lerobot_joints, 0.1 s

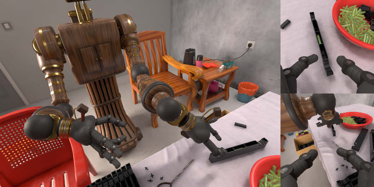R joints 33 5 91 69 -84 39, 668 -62 190, 33 89 -31, 94 -34 0, 36, tips 0 -28 144, 23 100 131, 0 26 146, -23 100 131. L joints 58 -14 41 -51 -79 157, 815 230 90, 42 62 -67, 83 -56 0, 36, tips 0 28 145, 23 -99 132, 0 -26 146, -23 -99 132. Torso joints 595. Camera 990 -112 528, -78 32 -54, 44 89 -11
{"right_j1.pos": 33.1, "right_j2.pos": 5.0, "right_j3.pos": 91.1, "right_j4.pos": 68.9, "right_j5.pos": -84.2, "right_j6.pos": 38.7, "right_grip.pos": 29, "right_thumb_x.pos": 0.0, "right_thumb_y.pos": -28.1, "right_thumb_z.pos": 144.5, "right_index_x.pos": 23.0, "right_index_y.pos": 100.1, "right_index_z.pos": 131.4, "right_middle_x.pos": 0.0, "right_middle_y.pos": 26.1, "right_middle_z.pos": 146.3, "right_ring_x.pos": -23.0, "right_ring_y.pos": 100.1, "right_ring_z.pos": 131.4, "left_j1.pos": 58.2, "left_j2.pos": -13.6, "left_j3.pos": 40.6, "left_j4.pos": -51.2, "left_j5.pos": -79.4, "left_j6.pos": 157.0, "left_grip.pos": 28, "left_thumb_x.pos": 0.0, "left_thumb_y.pos": 27.8, "left_thumb_z.pos": 144.8, "left_index_x.pos": 23.0, "left_index_y.pos": -99.1, "left_index_z.pos": 132.3, "left_middle_x.pos": 0.0, "left_middle_y.pos": -25.7, "left_middle_z.pos": 146.4, "left_ring_x.pos": -23.0, "left_ring_y.pos": -99.1, "left_ring_z.pos": 132.3, "t1.pos": 594.9}

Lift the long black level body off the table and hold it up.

{"right_j1.pos": 33.0, "right_j2.pos": 5.0, "right_j3.pos": 91.0, "right_j4.pos": 68.9, "right_j5.pos": -84.2, "right_j6.pos": 38.6, "right_grip.pos": 29, "right_thumb_x.pos": 0.0, "right_thumb_y.pos": -28.2, "right_thumb_z.pos": 144.6, "right_index_x.pos": 23.0, "right_index_y.pos": 103.6, "right_index_z.pos": 128.0, "right_middle_x.pos": 0.0, "right_middle_y.pos": 26.4, "right_middle_z.pos": 146.4, "right_ring_x.pos": -23.0, "right_ring_y.pos": 103.6, "right_ring_z.pos": 128.0, "left_j1.pos": 58.6, "left_j2.pos": -12.3, "left_j3.pos": 36.7, "left_j4.pos": -50.8, "left_j5.pos": -76.4, "left_j6.pos": 159.1, "left_grip.pos": 28, "left_thumb_x.pos": 0.0, "left_thumb_y.pos": 27.4, "left_thumb_z.pos": 144.7, "left_index_x.pos": 23.0, "left_index_y.pos": -102.1, "left_index_z.pos": 129.4, "left_middle_x.pos": 0.0, "left_middle_y.pos": -25.4, "left_middle_z.pos": 146.7, "left_ring_x.pos": -23.0, "left_ring_y.pos": -102.2, "left_ring_z.pos": 129.4, "t1.pos": 594.9}
